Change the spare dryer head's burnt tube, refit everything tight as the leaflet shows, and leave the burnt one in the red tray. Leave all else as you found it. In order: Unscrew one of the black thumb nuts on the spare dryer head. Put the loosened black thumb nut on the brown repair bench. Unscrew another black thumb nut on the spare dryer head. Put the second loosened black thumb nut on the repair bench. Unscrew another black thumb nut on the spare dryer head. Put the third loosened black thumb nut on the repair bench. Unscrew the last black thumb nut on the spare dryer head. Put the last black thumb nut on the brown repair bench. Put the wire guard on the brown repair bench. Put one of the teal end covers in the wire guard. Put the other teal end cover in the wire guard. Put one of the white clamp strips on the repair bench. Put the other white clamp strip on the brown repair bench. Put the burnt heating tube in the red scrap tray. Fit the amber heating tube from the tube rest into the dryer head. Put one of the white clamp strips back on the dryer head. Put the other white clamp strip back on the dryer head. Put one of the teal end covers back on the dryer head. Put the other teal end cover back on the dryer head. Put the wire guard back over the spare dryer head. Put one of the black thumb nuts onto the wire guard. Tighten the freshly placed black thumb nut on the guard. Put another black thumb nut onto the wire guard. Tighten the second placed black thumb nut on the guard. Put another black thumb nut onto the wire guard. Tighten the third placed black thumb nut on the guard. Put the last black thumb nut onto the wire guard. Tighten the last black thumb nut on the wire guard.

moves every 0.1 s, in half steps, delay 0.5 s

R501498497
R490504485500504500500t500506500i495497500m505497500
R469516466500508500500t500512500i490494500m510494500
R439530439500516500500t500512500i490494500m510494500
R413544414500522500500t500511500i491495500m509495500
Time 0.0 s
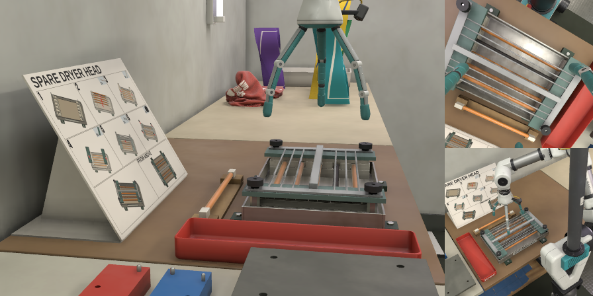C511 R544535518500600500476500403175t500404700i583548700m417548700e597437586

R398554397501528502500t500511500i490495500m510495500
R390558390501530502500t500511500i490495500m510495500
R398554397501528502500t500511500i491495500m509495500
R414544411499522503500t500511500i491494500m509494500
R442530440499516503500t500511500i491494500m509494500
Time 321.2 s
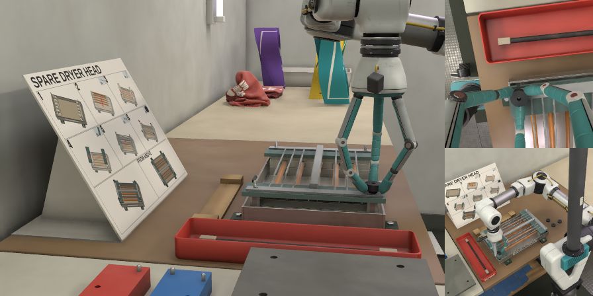C511 R561560479500600500452500588021t500483699i516506699m486510699e560492568

R504498498500656500500
R503498496500656500500
R503498496500656500500i482496494
R503498496500656500500e513460498
R503498496500656500500
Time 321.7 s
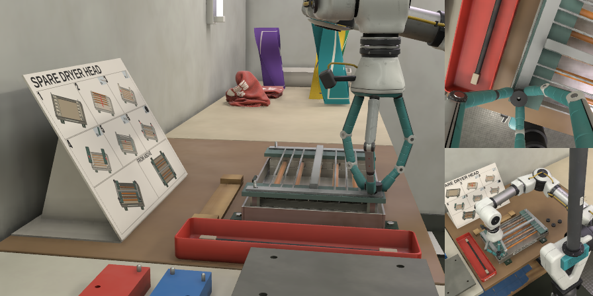C511 R560560479500600500558500582021t500483699i515507699m486510699e561486568

R503498496500656500500
R503498496500656500500
R501498497500656500500
R500498496500648500500
R501498497500606500500
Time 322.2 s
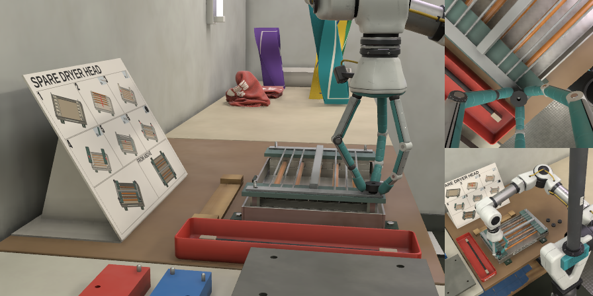C511 R561560480500600500599500483021t500484699i515507699m486510699e564478568

R501498497500558500500
hold
hold
hold
hold
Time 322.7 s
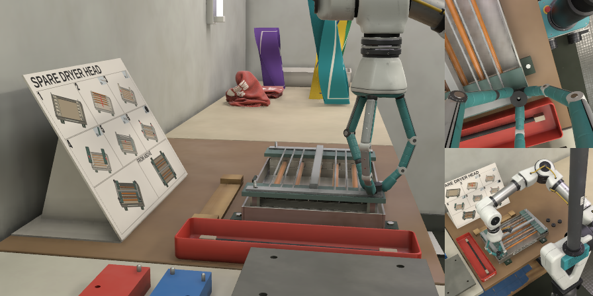C511 R561560480500600500531500405021t500483699i515507699m486510699e567470566

R501498497500494500500t500507498i491498497m508494497
R501498497500482500500t500499500i499500500m500500501
R501498497500452500500i501500500m499500500
R500498496500418500500t500498500i501501500m499501500
R501500497500386500500t500498500i502501500m499501499
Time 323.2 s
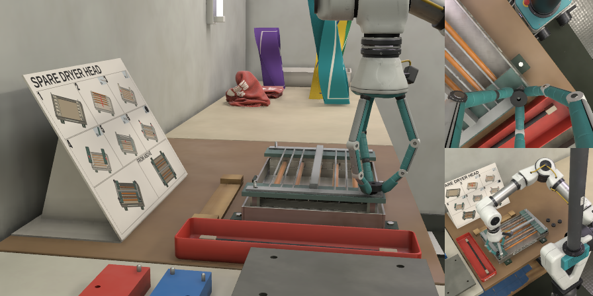C511 R561560480500600500515500401021t500484699i515507699m486510699e567469566

R501500497500364500500t500498500i502501500m498502500
R501498497500352500500t500498500i503501500m498502500
R501498497500348500500i502501500m497501500
R501498497501346502500t500498500i502502500
R502500499501344502500
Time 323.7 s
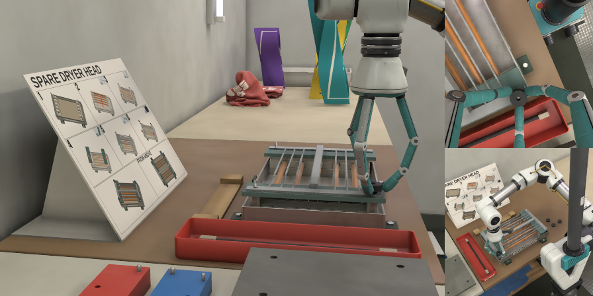C511 R561560479500600500553500415026t500480699i517509699m483511700e566473567

R502500499501344502500
R502498499500344500500
R503498496500344500500m500499500
R501498497500344500500
R503500496501344502500
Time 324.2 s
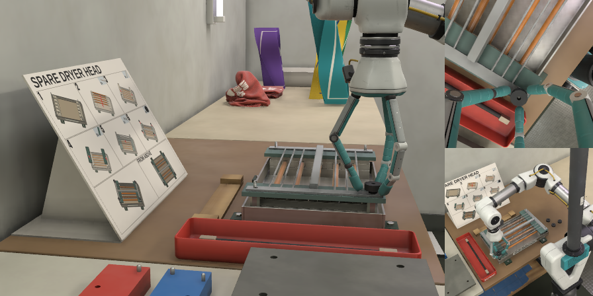C511 R561560479500600500600500506033t500477699i520511699m480512700e563481568

R501498497501344502500
R504500498500344500500
R501498497500346500500
R502500499500346500500
R501498497500344500500
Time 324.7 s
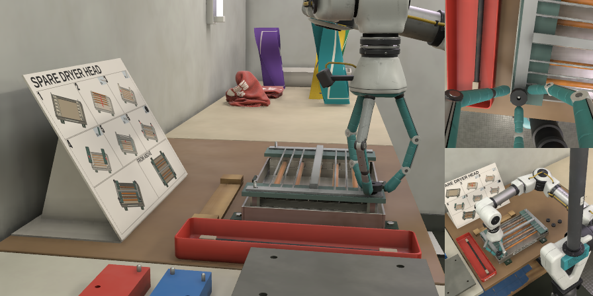C511 R561560479500600500537500593033t500477699i520511699m480512700e561488568

R501498497500344500500
R502498499500344500500
R502500499500344500500
R504498498500344500500
R503500496500344500500
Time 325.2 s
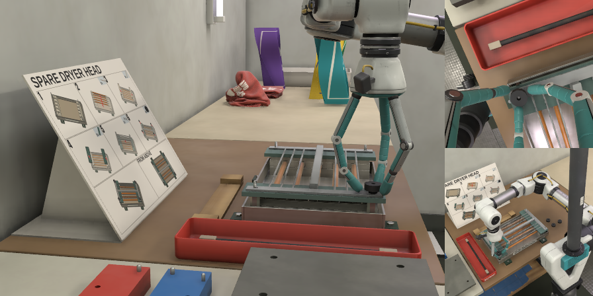C511 R561560479500600500433500574033t500477699i520511699m480512700e560494568

R503498496500344500500
R501498497500344500500
R501498497501354502500
R501500497501394502500
hold
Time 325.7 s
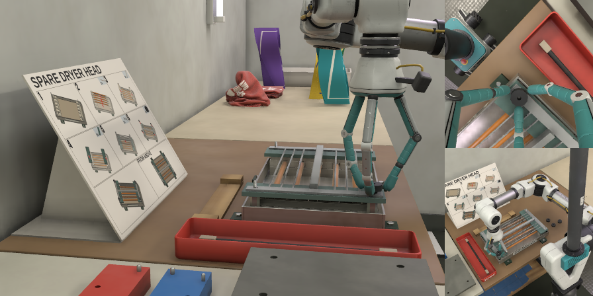C511 R561560479500600500404500472033t500477699i520511699m480512700e559498568

R502498499500478500500
R502498499
hold
hold
R503498496500502500500t500504501i496498501m505497500
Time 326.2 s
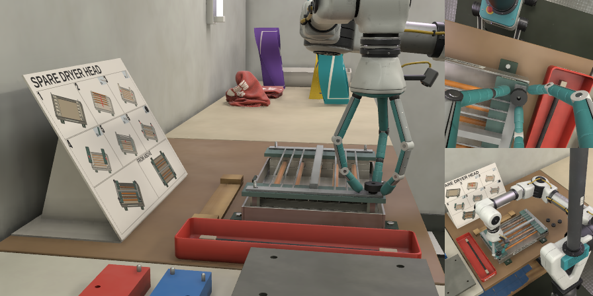C511 R561560479500600500461500408033t500477699i520511699m480512700e559500567

R501498497500506500500i496498501
R501498497500512500500t500504500i496498500m505497500
R501498497500524500500t500506500i494497500m505497500
R501500497500548500500t500501500m501500500
R501500497500576500500t500504499i495497498m505497498
R501500497500608500500t500509496i488494495m511493495
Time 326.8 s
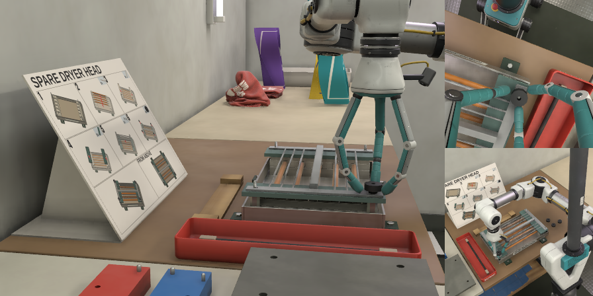C511 R561560479500600500463500407029t500479700i518511700m482510700e559501567

R502500499502632499500t500511496i486495494m513491494e501484502
R502498499500646500500m512491495
R502498499500652500500t500509497
R502498499500654500500t500510497i484495495m513489495
R502498499500656500500t500512496i482494494m515488494
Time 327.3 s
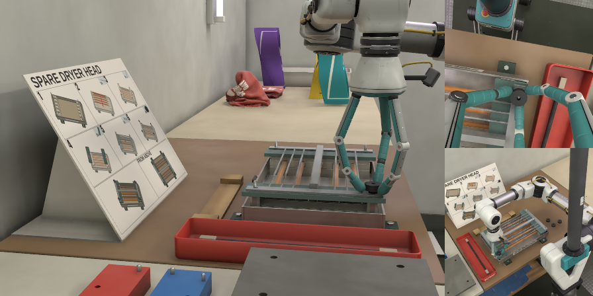C511 R561560479500600500436500423023t500482700i516508700m485510700e559500567

R502498499500656500500t500513496i480493493m517487493
R502498499500656500500
R502498499500656500500i481494493
R502498499500656500500m516487493
R504498498500656500500e505474502
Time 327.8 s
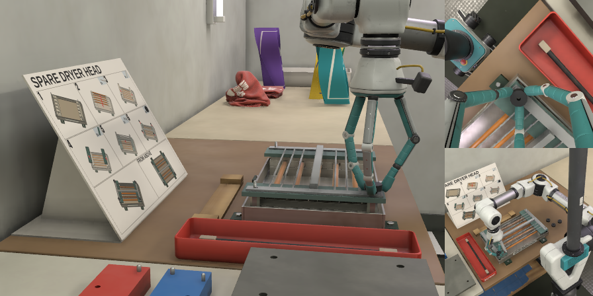C511 R561560479500600500401500517022t500483699i515508699m486509699e559496568

R504498498500656500500
R504498498500656500500
R503498496500656500500
R504498498500656500500
R503498496500656500500
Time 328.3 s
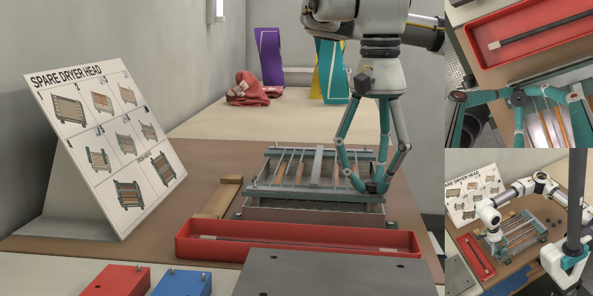C511 R560560479500600500473500596021t500483699i515508699m485509699e560491568

R503498496500656500500e510464497
R503498496500656500500i481495493
R503498496500656500500
R501498497500656500500
R501498497500656500500
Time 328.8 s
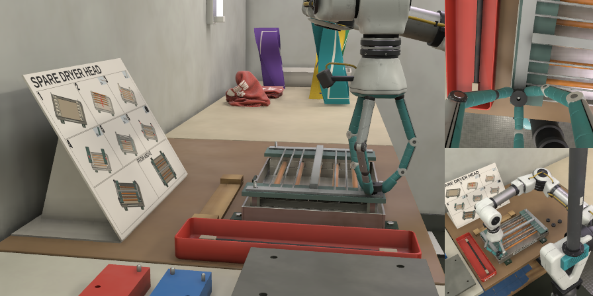C511 R560560480500600500575500567021t500483699i515508699m485509699e561485568

R501498497500656500500
R501498497500656500500
R500498496500648500500
R500498496500606500500
R501498497500558500500
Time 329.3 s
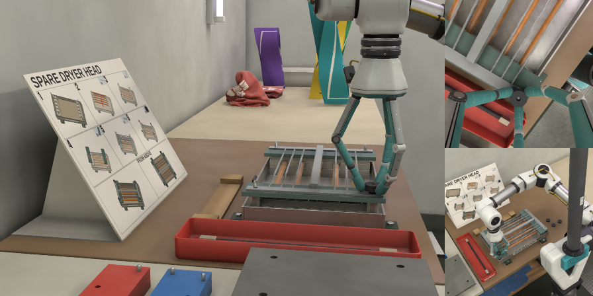C511 R561560480500600500592500462021t500483699i514508699m485508699e564477568

hold
hold
hold
Ri482494494m518489493
R499498498500496500500t500506498i491497497m509494497
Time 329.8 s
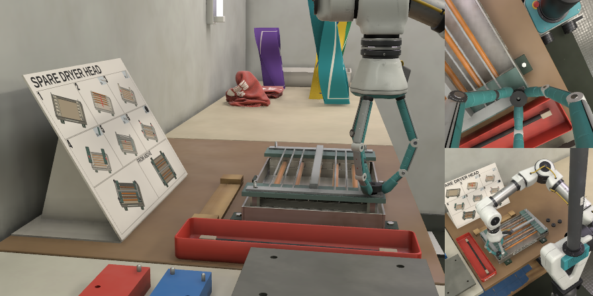C511 R561560479500600500520500402021t500483699i514509699m484508699e567470566

R501498497500490500500t500499500i499500500m500499500
R501498497500468500500i501500500m499500500
R501498497500436500500t500499500i501501500m499501500
R499498498500402500500t500498500i502501500m499501500
R501498497500374500500t500498500i502501500m498502500
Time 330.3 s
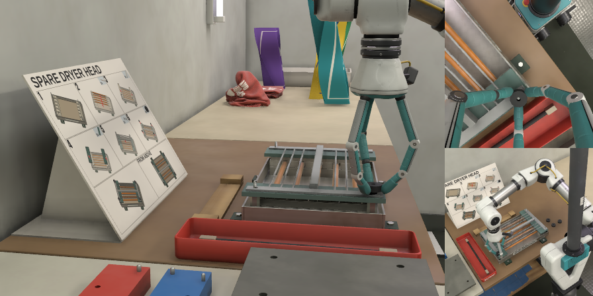C511 R561560479500600500516500401022t500483699i514509699m484508699e567470566

R503498496500358500500t500497500i503501500m497502500
R501498497501348502500t500498500
R501498497501346502500i502501500
R501498497501344502500t500499500i502501500m500501500
R503498496500344500500
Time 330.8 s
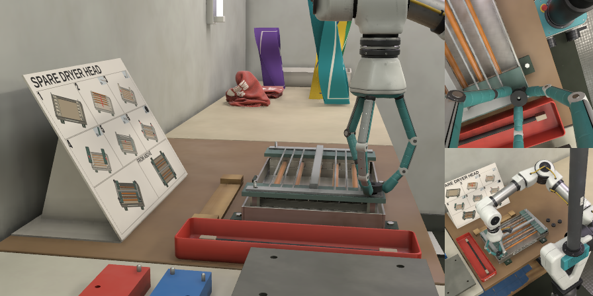C511 R561560479500600500560499420028t500480699i517510699m482509700e565475567

R504498498500344500500
R502500499500344500500
R502500499500344500500
R502500499500346500500
R501498497500346500500
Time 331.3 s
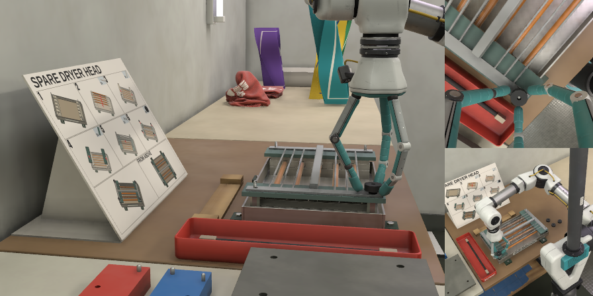C511 R561560479500600500598500518034t500477699i520512700m480512700e562483568

R501498497501344502500e496520500
R503498496498344501500
R503498496500344500500
R502500499500344500500
R501498497500344500500
